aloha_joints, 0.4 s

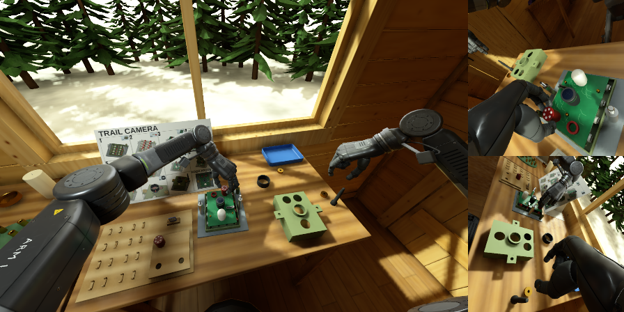R joints 9 75 12 96 107 -88 -53, 377 -451 173, 0 1 -100, 49 87 1, 23, tips 15 20 125, 15 73 126, 6 44 74, -10 40 66, -21 39 59. L joints 84 0 -90 47 121 -80 -87, 489 -76 68, -1 0 -100, 62 78 0, 26, tips 15 -24 124, 25 -66 126, 5 -66 125, -10 -43 56, -22 -42 51. Torso joints 294. Base. Camera 96 -22 566, 74 -17 -65, -22 -98 1
[1.459, 0.006, -1.566, 0.821, 2.110, -1.403, -1.513, 0.28, 0.015, -0.024, 0.124, 0.025, -0.066, 0.126, 0.005, -0.066, 0.125, -0.010, -0.043, 0.056, -0.022, -0.042, 0.051, 0.159, 1.311, 0.218, 1.672, 1.871, -1.544, -0.919, 0.24, 0.015, 0.020, 0.125, 0.015, 0.073, 0.126, 0.006, 0.044, 0.074, -0.010, 0.040, 0.066, -0.021, 0.039, 0.059, 0.294, 0.000, 0.000, 0.000]

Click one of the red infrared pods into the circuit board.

[1.484, 0.016, -1.550, 0.849, 2.110, -1.417, -1.480, 0.38, 0.015, -0.020, 0.125, 0.024, -0.073, 0.126, 0.006, -0.072, 0.125, -0.010, -0.041, 0.063, -0.021, -0.040, 0.056, 0.159, 1.310, 0.218, 1.672, 1.871, -1.544, -0.919, 0.24, 0.015, 0.020, 0.125, 0.015, 0.072, 0.125, 0.006, 0.044, 0.074, -0.010, 0.040, 0.066, -0.021, 0.039, 0.059, 0.294, 0.000, 0.000, 0.000]
